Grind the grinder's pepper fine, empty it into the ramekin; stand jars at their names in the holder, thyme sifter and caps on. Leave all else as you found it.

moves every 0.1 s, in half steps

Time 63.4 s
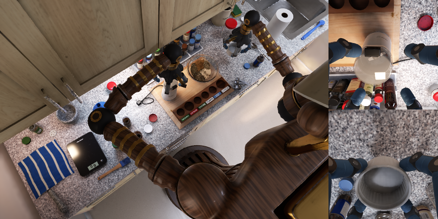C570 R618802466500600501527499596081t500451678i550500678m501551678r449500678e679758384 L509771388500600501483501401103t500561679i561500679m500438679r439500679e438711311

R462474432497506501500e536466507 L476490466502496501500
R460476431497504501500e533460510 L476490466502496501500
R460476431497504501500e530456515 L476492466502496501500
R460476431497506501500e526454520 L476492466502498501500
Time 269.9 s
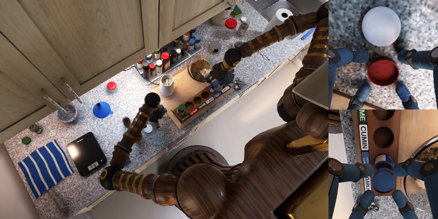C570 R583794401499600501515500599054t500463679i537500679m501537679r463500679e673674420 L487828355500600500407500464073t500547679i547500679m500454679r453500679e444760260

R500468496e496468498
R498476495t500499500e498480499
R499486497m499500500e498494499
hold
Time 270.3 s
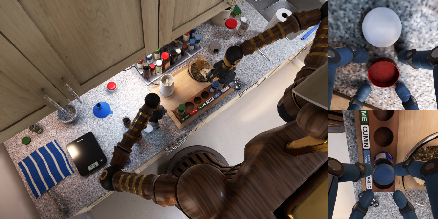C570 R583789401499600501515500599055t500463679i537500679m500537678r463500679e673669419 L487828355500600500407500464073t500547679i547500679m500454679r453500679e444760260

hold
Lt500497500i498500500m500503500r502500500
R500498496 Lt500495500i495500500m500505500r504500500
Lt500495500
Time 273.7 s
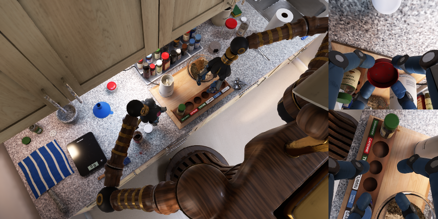C570 R560773388461587471476520595070t500455679i545500679m500545678r455500679e686678412 L491800355535589527408539492048t500533679i533500678m500465678r466499678e443760238

R440472468486478542500e524598484 L510436496534518471500
R441472464488478543500e516606483 L511438494535518474500
R441472464490480544500 L510438496535516474500
R441472466492482544500 L510438496537514474500t500485493i479499490r518501492
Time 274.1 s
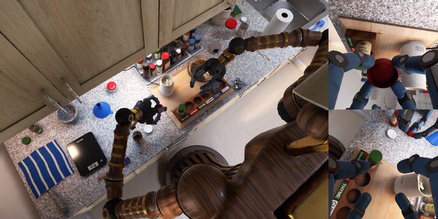C570 R546767381441569457455517588070t500455679i545500679m500545678r455500679e690699408 L494786355555571543418555515048t500533679i533500678m500465678r466499678e449764226

R439472465491482546500 L510438496539514475500
R440472463493484547500 L512438497539514475500
R441474464495486548500e479626463 L512438497539512475500
R441474466495488548500 L512440497541510476500
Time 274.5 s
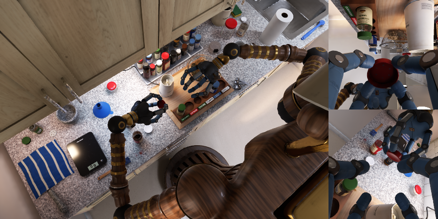C570 R532760373428543446441502581070t500455679i545500679m500545678r455500679e688726401 L497771355570546554430560540048t500533679i533500678m499465678r466500678e460771219

R439474465495490548500 L512440497541510476500
R440474463497492549500 L512440497541508476500
R440474463497494547500 L514440497540506478500
R447476466497496542500 L514446497537504479500
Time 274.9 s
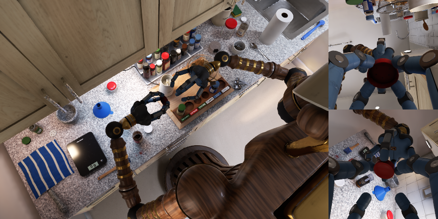C570 R519753365421514441439483577070t500455679i545500679m500545678r455500679e678754389 L500757355578516560442555561048t500533679i533500678m499465678r466500678e475781219

R455480472498498536500e446584449 L512454497533504484500
R467486480500498526500e459556463 L510466498523502488500
R480492485499500517500e472534475 L507480499515502491500
R492496492e486516487 L505490498
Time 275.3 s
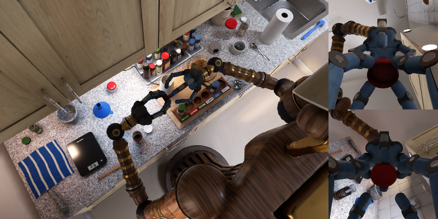C570 R512750362420500440442473577070t500455679i545500679m500545678r455500679e669768380 L501750355580500560447549569048t500533679i533500678m499465678r466500678e484786223

L503496497503500499500
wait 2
R501498498 Lt499485493
L501500498t499485493i478499490
L503500499t499485493
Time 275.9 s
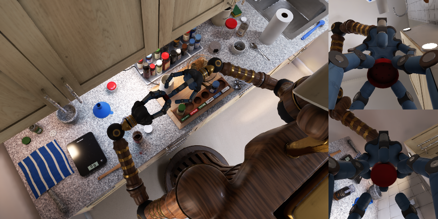C570 R512750362420500440442473577070t500455679i545500679m500545678r455500679e668768380 L501750355580500560447549570048t500533678i533500678m499465678r466500678e485786223

L503500499t499485493r517500492
R503498499 L503500499
hold
hold
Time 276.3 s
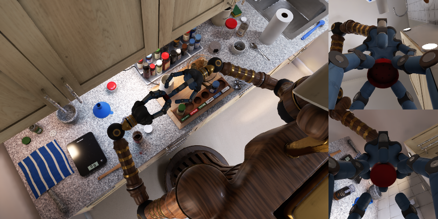C570 R512750362420500440442473577070t500455679i545500679m500545678r455500679e669768380 L502750355580500560447549570048t500533678i533500678m499465678r466499678e485787223

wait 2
R500500496
R496500494
R491498492
R488498488
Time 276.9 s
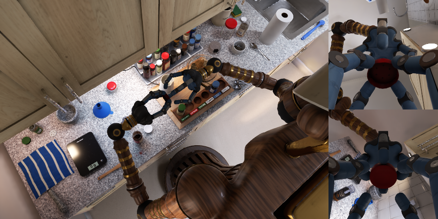C570 R511750361420500440442473577070t500455679i545500679m500545678r455500679e668769380 L502750355580500560447549570048t500533678i533500678m499465678r466499678e485787223

R484498487
R482498486
R484498487
R487500486
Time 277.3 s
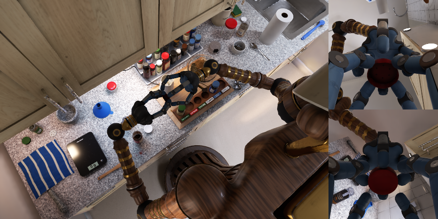C570 R507750359420500440442473577070t500455679i545500679m500545678r455500679e664769382 L502750355580500560447549570048t500533678i533500678m499465678r466499678e485787223

R491500490
R496498494
R499498497
hold
Lt499485493m502522490r517500493
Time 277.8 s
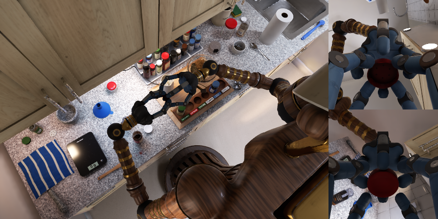C570 R506750358420500440442473577070t500455679i545500679m500545678r455500679e663770382 L502750355580500560447549570048t500533678i533500678m499465678r466499678e485787223

Rt500504500i496500500m500496500r505500500
hold
Rt500504500i496500500m500496500r505500500
Rt500504500i495500500m500496500r505500500
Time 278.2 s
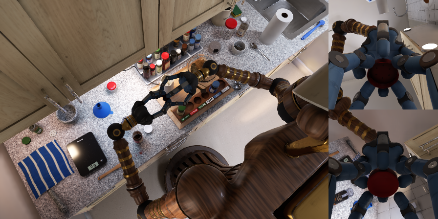C570 R506750358420500440442473577061t500460679i541500679m500541678r460500679e663770382 L502750355580500560447549570048t500533678i533500678m499465678r466499678e485787223

Rt500504500m500496500r505500500
Rt500504500i495500500m500496500r505500500
Rt500504500i495500500m500496500r505500500
Rt500504500i495500500m500496500r505500500
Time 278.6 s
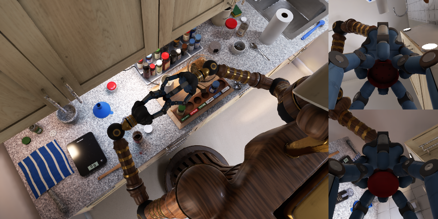C570 R506750358420500440442473577052t500464679i536500679m500536679r465500679e663770382 L502750355580500560447549570048t500533678i533500678m499465678r466499678e485787223

Rt500499500i499500500m500496500r500500499
Rm500496500 Lt499485493m501522490
Rt500506498i492500497m500494498r509500497 Lt499485493
Rt500512496i484500494m500487494r518500494 Lt499485493
Rt500516493i478500490m500480490r523500490 Lt499485493
Rt500514494 Lt499485493
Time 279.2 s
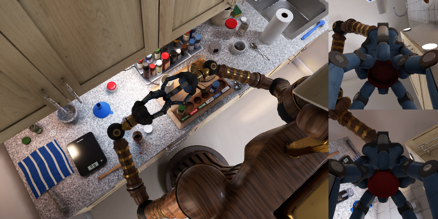C570 R506750358420500440442473577047t500466678i534500678m500533678r467500679e663770382 L502750355580500560447549570048t500533678i533500678m499465678r466499678e485787223

Rr522500490 Lt499485493i479499490
Lt499485493
Lt499485493
Lt499485493
Lt499485493
Lt499485493
Lt498485493
Lt498485493
R503498497 Lt498485493
Lt498485493
Ri480501491m501482492 Lt498485493
R503500499 Lt498485493
Lt498485493
Lt498485493
Lt499492497i489499496m501511496r509500497
Lt500501500i499500500m500501500r501500500
Li501500500m500499500r499500500
Lt500501500i501500500m500499500r499500500
Lt500501499i501500499m500498499r498500499
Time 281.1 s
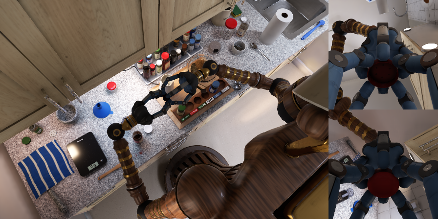C570 R506750358420500440442473577047t500466678i534500678m500534678r467501679e663770382 L502750355580500560447549570053t500535679i535500679m499463679r464499679e485787223

Lt500502499i502500499m500498499r497500499
Lt500509500i509500500m500492500r492500500
Li509500500
Lm500495501r494501501
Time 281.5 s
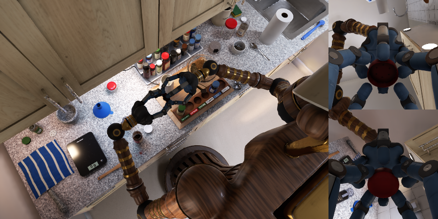C570 R506750358420500440442473577047t500466678i534500678m500533678r467501679e663770382 L502750355580500560447549570068t500543679i543500679m499456679r457499679e485787223

Lt500502500i503500500m501499500
Ri479502491r523499489
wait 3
L494500493
L487500486
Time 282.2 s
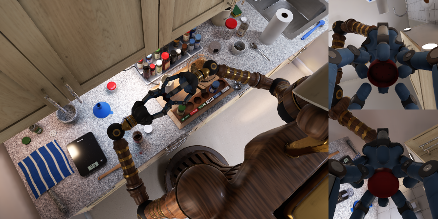C570 R506750358420500440442473577047t500466678i534500678m500534678r467501679e663770382 L501750355580500560447549570069t500544679i545500679m500456679r455500679e485786223

L478498480e488492486
L473498476
L474500478
L481500483
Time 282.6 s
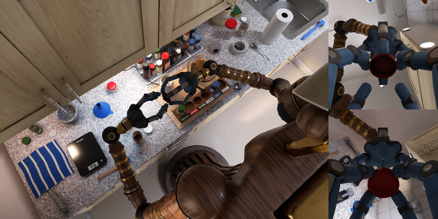C570 R506750358420500440442473577047t500466678i534500679m500534678r467501679e663770382 L496750350580500560447549569069t500544679i545500679m500456679r455500679e483785220

L491498490
L498498495
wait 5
L503498497
hold
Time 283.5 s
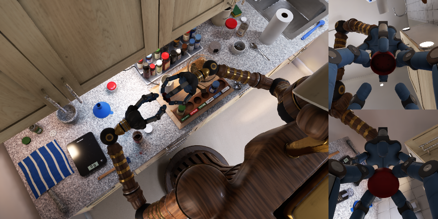C570 R506750358420500440442473577047t500466678i534500678m500534678r467501679e663770382 L494750349580500560447549570069t500544679i545500679m500456679r455500679e483785219

hold
hold
R500500496507498499500 L493498495492500494500t500503500i503500500m500497500r497500500
R495504491516498498500 L482498490481500488500
R488510486527498494500 L466498483464500476500r498500500e459474478
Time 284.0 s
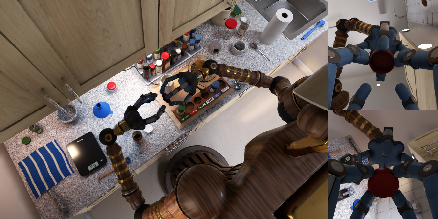C570 R505751357421504439441469575047t500466678i534500679m500534678r467501679e663768385 L492750348580501560450556566074t500547679i547500679m500454679r453500679e481784218

R482518481536498492500 L450498474451498468500e445462466
R476526475546498489500 L437496464439498459500e440450457
R470530468550496489500 L430496459433498452500e439444454
R466534464553494488500i479503490m502483492r523500488 L430498455432498449500e440440453
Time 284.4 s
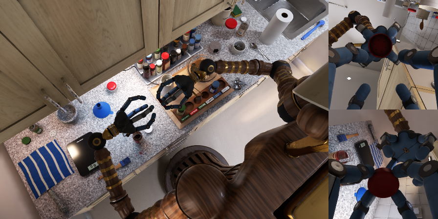C570 R500757352423529443437452561047t500466678i534500679m500534678r467501679e657752403 L479750342580503560472590532075t500547679i547500679m500453679r453500679e469773209

R460538461551492487500 L431498453432496449500e444438452
R457538458551492487500 L430498451433496452500e451434453
R456538455551490487500 L433500448433498452500e453432456
R454538454552488485500e362474528 L437500445436498451500e457430458
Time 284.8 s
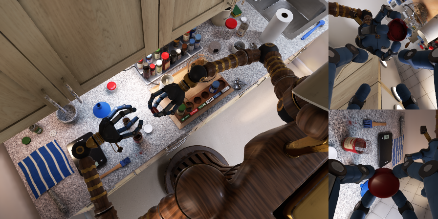C570 R491767344431556454428440534047t500467678i534501679m500534678r467501678e634739418 L464750331579505561508598482075t500547679i547500679m500453679r453500679e458759198

R452536455550488484500e353502503 L438500446437496454500e459428459
R452536454548488484500e351518482 L441500444437496454500e462426462
R457536453548488484500e351520467 L444502443437496454500e464426467
R460534457546486483500e355514458 L446500444439496454500e466428472
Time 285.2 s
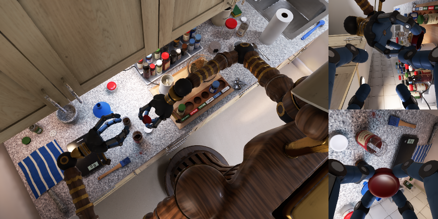C570 R480776335443577472419442504047t500467678i534501679m500534678r467501678e602741415 L450750319579505561541570441075t500547679i548500679m500453679r453500679e451743188

R462532458545486482500e358496457 L447500447442498453500e473440482
R463534458545484480500e353464461 L448498448442498452500e489478495
R463534458544484479500e352442459 L448498448442498452500e504514506
R464532461542484479500 L451498451444500452500e501510507
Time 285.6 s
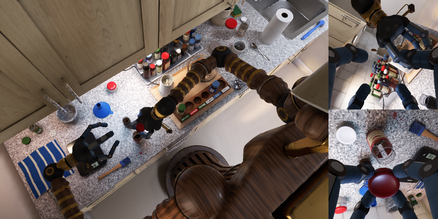C570 R471784326457590494413457477047t500467678i534501679m500534678r467501678e571735407 L437750307579503561559519422075t500547679i548500679m500453679r453500679e449737185

R467530464537484479500 L456496455449500457500e494500508
R475524472529488484500 L469496465460500466500e492498508
R486516481518492488500m500482492r523499489 L482496477473500476500
R497508492509496493500 L493496491486500487500
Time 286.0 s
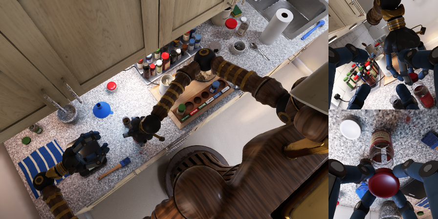C570 R465790321469595511411475461047t500467678i534501679m500534678r467501678e551726396 L429750299580500560559478422075t500547679i548500679m500453679r453500679e448735185

R503502499 L501496498495500496500
hold
hold
R503500497
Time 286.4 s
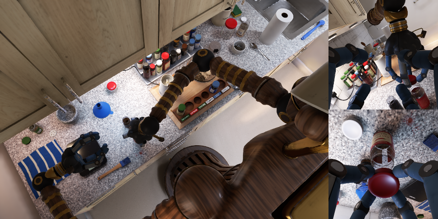C570 R465790321470595512411477460047t500467678i534501679m500534678r467501678e550725395 L428750299580500560559475423075t500547679i548500679m500453679r453500679e448735185

R508508497
R515516496
R521526496
R521530496
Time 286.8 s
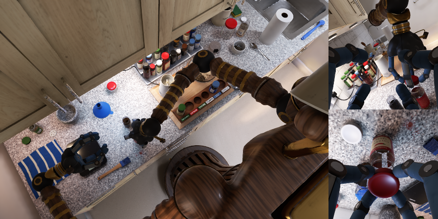C570 R466793320470595512411477460047t500467678i534501679m500534678r467501678e551728395 L428750299580500561559475423075t500547679i548500679m500453679r453500679e448735185

R514528497
R504522500
R494512504500500496500
R490506504497498492500
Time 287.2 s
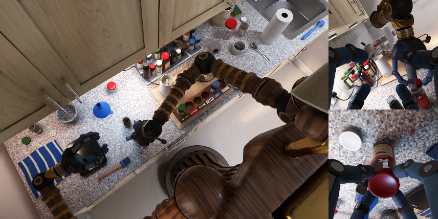C570 R468799320471595512411478460047t500467678i534501679m500534678r467501678e552730394 L428750299580500560559475423075t500547679i548500679m500453679r453500679e448735185

R490502504496500490500
R492500503495500487500
R494500504494500484500e482488490 L504498500
R497500503493500482500t501512494i479503490
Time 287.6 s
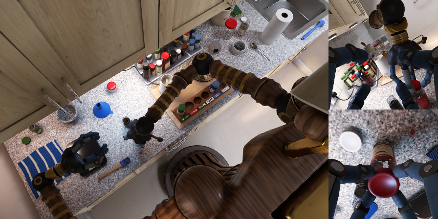C570 R465800321481598508409486461047t500467678i534501679m500534678r467501678e549729393 L428750299580500560559475423075t500547679i548500679m500453679r453500679e448735185

R497500501493500482500
R497500501492500483500
R499502502494500484500
R501502503494500484500
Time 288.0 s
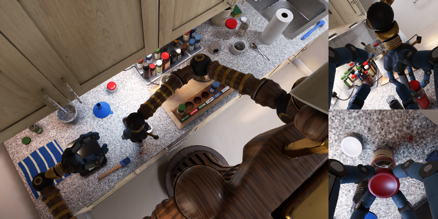C570 R465800321493600503408494461047t500467678i534502679m500534678r467501678e546728390 L428750299580500560559475423075t500547679i548500679m500453679r453500679e448735185

R502502501496500490500
R504504500498500495500
R507504499
R505502498
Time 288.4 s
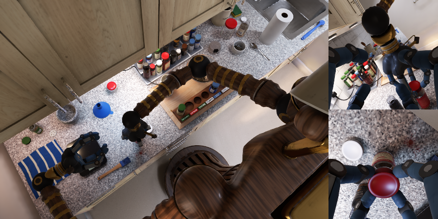C570 R465802321500600500408500461047t500467678i534502679m500534678r467501678e545729388 L428750299580500560559475423075t500547679i548500679m500453679r453500679e448735185

R505502498
hold
hold
hold
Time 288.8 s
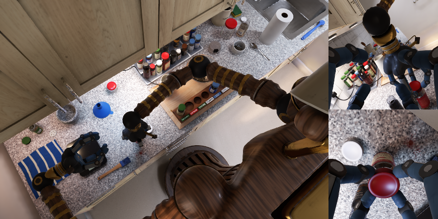C570 R465802321500600500408500461047t500467678i534502678m500534678r467501678e545729388 L428750299580500560559475423075t500547679i548500679m500453679r453500679e448735185

hold
hold
Rt501515493i473503487m501477489r527500486
R503502499500504500500t501524487i461502476m501464479r539500476
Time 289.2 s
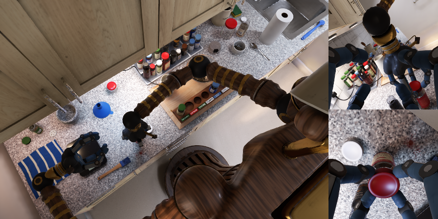C570 R465802321500600500408500461047t500467678i534502678m500534678r467501678e545729388 L428750299580500560559475423075t500547679i548500679m500453679r453500679e448735185

R503506499500516500500t501528484i456502471m501459474r544499471
R504508500500532500500t501528485
R504508500500556500500t501527485m501459475e504518491
R503508499500576500500t501527485i457502473r544499471e505524489
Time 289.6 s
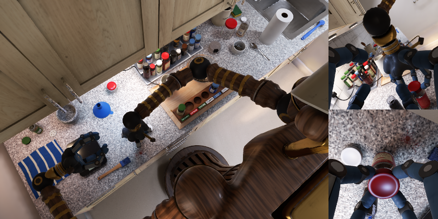C570 R466802321500600500401500485046t500468677i533501677m500534678r467502678e546731388 L428750299580500560559475423075t500547679i548500679m500453679r453500679e448735185

R503508499500590500500t501527485e507534483
R504508500500598500500e510540481
R504510500500602500500e509538480
R504510500500602500500e509540478
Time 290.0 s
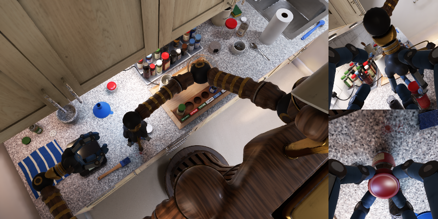C570 R466802321500600500410500544046t500468677i533501678m500534678r467502678e548738385 L428750299580500560559475423075t500547679i548500679m500453679r453500679e448735185

R504510500500602500500e509542473
R504510500500604500500e510542472
R504508500500598500500e507538473
R504504500500588500500e505534472
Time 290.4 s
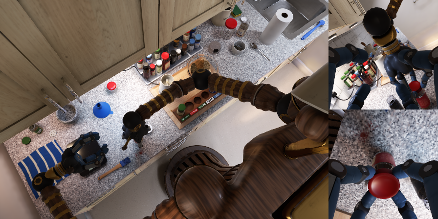C570 R465803321499600500474500597046t500468677i533501678m500534678r468502678e551747380 L428750299580500560559475423075t500547679i548500679m500453679r453500679e448735185

R505496498501568498500
R505486498501548498500
R503478499502526501500e490492498
R503472499501510503500e487476510
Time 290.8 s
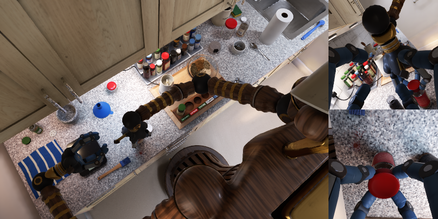C570 R466800320500600500512500599046t500468677i533501678m500534678r467502678e551750377 L428750299580500560559475423075t500547679i548500679m500453679r453500679e448735185

R503476499e486472512
R502484501e489476511
R504492502e491484507
hold
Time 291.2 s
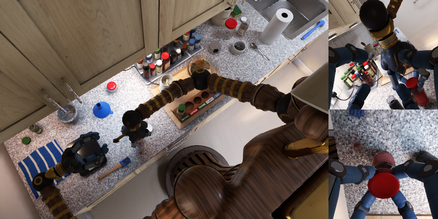C570 R465797321499600500513500599046t500468677i533501678m500534678r467502678e550745380 L428750299580500560559475423075t500547679i548500679m500453679r453500679e448735185

hold
hold
R503498499
hold
hold
Rt501527485i457503473m502459475r544498471
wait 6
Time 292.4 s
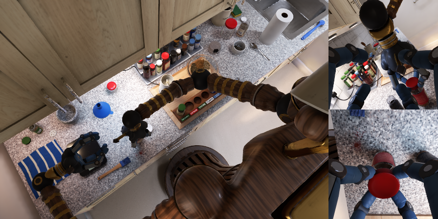C570 R466797320500600500513500599046t500468677i533502678m500534678r467502678e550745380 L428750299580500560559475423075t500547679i548500679m500453679r453500679e448735185

R509494504497496503500 L509498504t500501500i501500500m500499500r498500500
R515488511494492508500 L514498508
R524478519490484518500 L524498515t500501500r499500500
R535470526485476524500 L533498520
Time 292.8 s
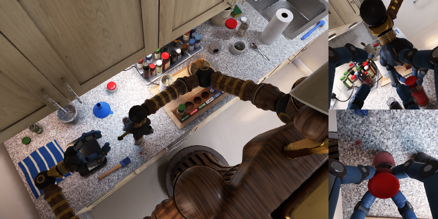C570 R469794323491599494503506600046t500468677i533502678m500534678r467502678e556748385 L431750301580500560558475423077t500548679i548500679m500452679r451500679e448736185

R542462533483472530500e593528557 L541496526
R547460537481468533500e611532556 L546498530e502508505
R546460539484468537500e619536546 L546498530e500508504
R545462537486470538500e621550521 L542498529e501510507
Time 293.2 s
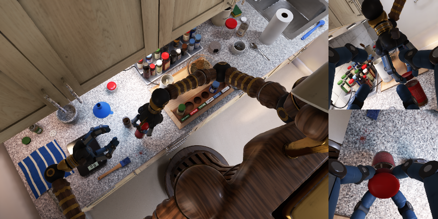C570 R477785331468592478477515596046t500468677i533502678m500534678r467502678e580755397 L440750308580500560558475423077t500548679i548500679m500452679r451500679e450738185

R544462534486472538500e620554503 L541498526e501512507
R542462533488472538500 L539498525e501510507
R542464533492474540500 L539500525e501510509
R542464533492476538500 L540500528
